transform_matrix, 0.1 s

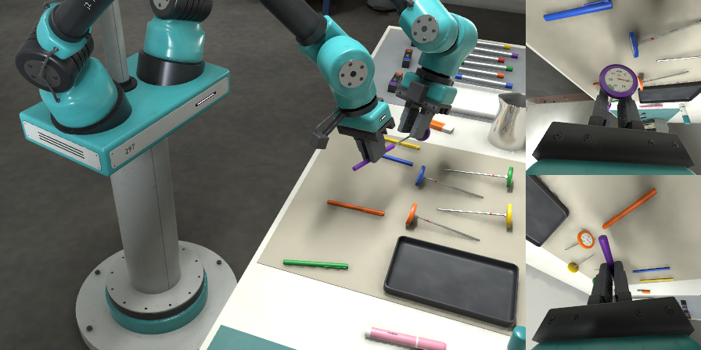R 703 -57 125, 31 19 -93, -93 25 -26, 8. L 735 49 130, -9 -40 -91, 96 -27 2, 18. Camera 1031 -945 750, -44 67 -59, 84 55 1
right matrix: -0.182 -0.933 0.311 0.703 -0.951 0.247 0.186 -0.057 -0.250 -0.262 -0.932 0.125; gripper: 0.008
left matrix: 0.249 0.964 -0.095 0.735 0.877 -0.266 -0.399 0.049 -0.410 0.016 -0.912 0.130; gripper: 0.018

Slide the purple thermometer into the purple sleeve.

right matrix: -0.182 -0.933 0.311 0.703 -0.951 0.248 0.187 -0.057 -0.251 -0.262 -0.932 0.125; gripper: 0.000
left matrix: 0.240 0.964 -0.111 0.735 0.862 -0.264 -0.433 0.050 -0.446 0.008 -0.895 0.132
